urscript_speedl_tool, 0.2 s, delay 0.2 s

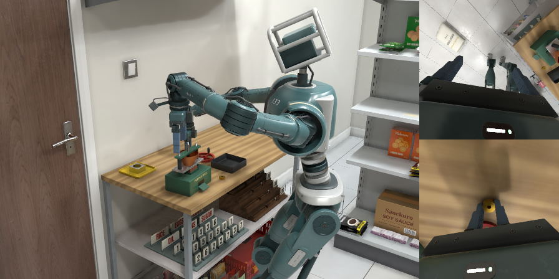R -113 886 2174, 1 100 0, 27 -1 96, 25. L -101 550 1418, 0 100 0, 11 0 99, 110. Base. Camera 904, 0 35 93, 100 0 0

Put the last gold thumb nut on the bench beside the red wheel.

speedl(in_tool([0.000, 0.000, 0.000, 0.00, 0.00, 0.00]), a=5) # right
rq_move(255) # right
speedl(in_tool([0.000, 0.000, 0.000, 0.00, 0.00, 0.00]), a=5) # left
rq_move(0) # left
set_base([0.000, 0.000, 0.00])
